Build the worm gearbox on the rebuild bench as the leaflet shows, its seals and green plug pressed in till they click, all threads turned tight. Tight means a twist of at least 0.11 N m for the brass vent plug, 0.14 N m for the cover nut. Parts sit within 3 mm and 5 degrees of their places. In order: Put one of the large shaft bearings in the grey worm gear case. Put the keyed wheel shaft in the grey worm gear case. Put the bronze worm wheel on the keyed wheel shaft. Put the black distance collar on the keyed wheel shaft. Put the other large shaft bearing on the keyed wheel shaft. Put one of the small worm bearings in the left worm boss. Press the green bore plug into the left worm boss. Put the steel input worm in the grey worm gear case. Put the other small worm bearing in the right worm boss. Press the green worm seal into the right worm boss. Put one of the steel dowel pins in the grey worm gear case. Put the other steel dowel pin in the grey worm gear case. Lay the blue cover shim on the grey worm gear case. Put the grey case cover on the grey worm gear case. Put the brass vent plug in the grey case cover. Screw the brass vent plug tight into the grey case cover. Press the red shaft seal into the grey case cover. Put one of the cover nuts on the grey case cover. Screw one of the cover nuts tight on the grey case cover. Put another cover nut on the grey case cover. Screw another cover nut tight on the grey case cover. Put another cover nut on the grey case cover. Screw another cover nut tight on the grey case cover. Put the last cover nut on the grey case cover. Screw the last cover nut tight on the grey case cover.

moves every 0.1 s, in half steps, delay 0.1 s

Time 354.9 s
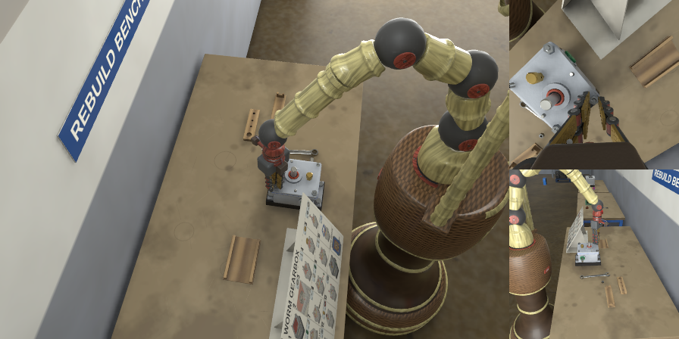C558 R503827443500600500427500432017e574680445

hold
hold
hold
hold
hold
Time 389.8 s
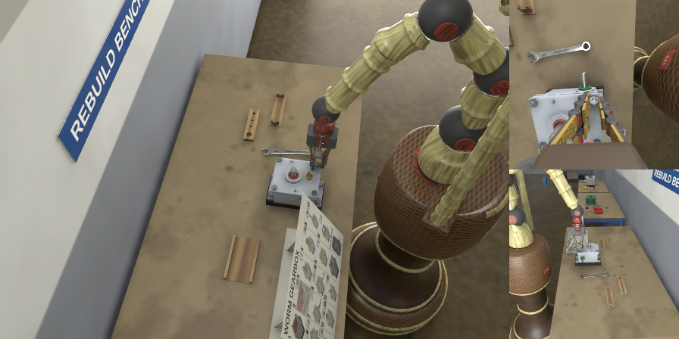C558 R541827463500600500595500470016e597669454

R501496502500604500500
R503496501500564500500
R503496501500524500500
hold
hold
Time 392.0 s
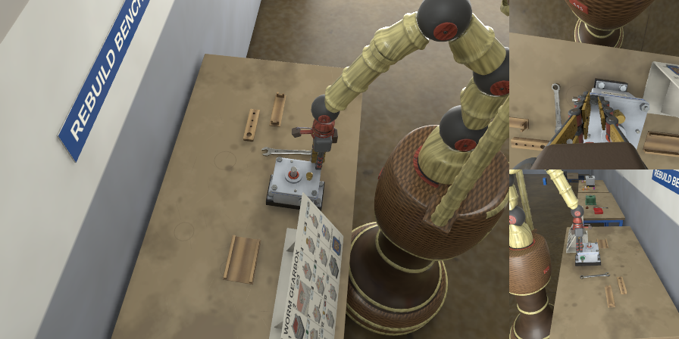C558 R541827463501600500500500400016e596669454

hold
hold
R503496501
hold
hold
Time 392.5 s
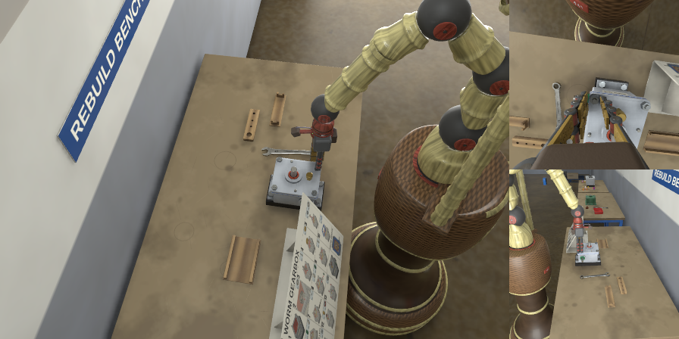C558 R540827464500600500500500400026e597669454

hold
R503474501
R504452500
R511440499
R521440496500500500540
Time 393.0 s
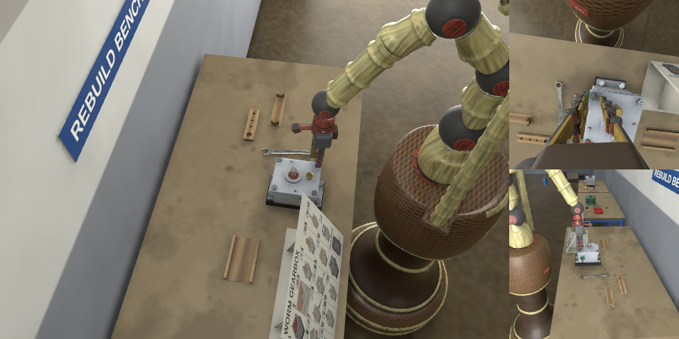C558 R540820463500600500500500400026e601666454

R533440495500500500540
R546442493500500500540
R546450493499500498540
R538462495499500498540
R521480498
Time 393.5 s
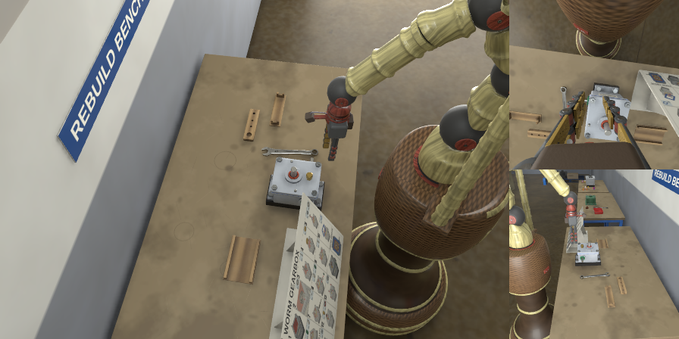C558 R550806462499600500500500400041e619660450

R507492501
hold
hold
hold
hold
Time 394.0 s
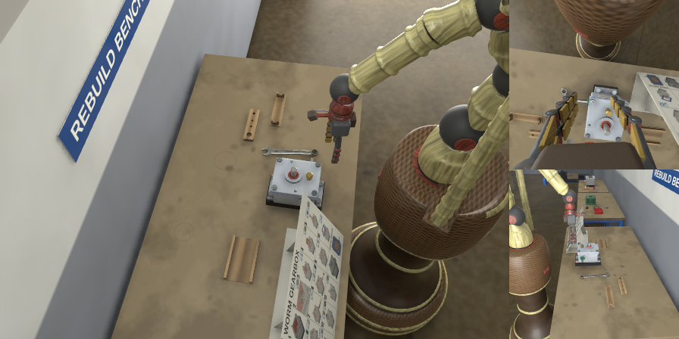C558 R551804462500600500500500400070e623659450

hold
hold
hold
hold
hold
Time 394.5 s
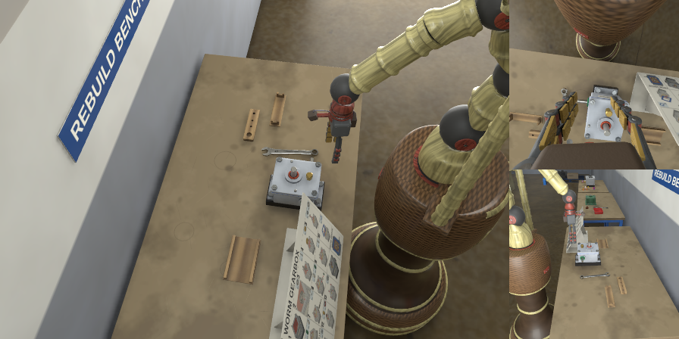C558 R551804461500600500500500400070e623659450

hold
hold
hold
hold
hold
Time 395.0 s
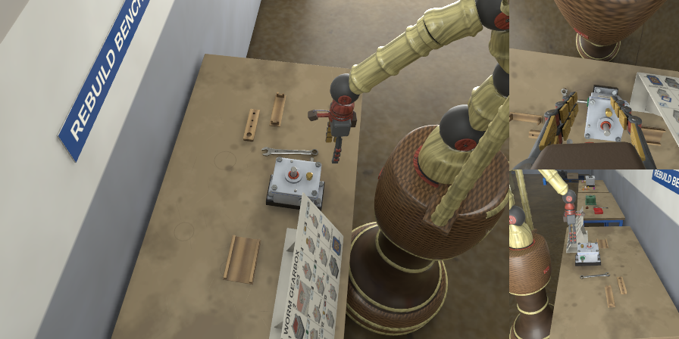C558 R551804461500600500500500400070e623659450

hold
hold
hold
hold
hold
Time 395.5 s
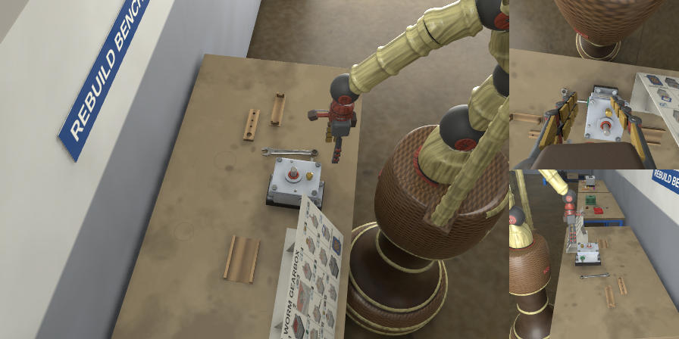C558 R551804461500600500500500400070e623659450

done
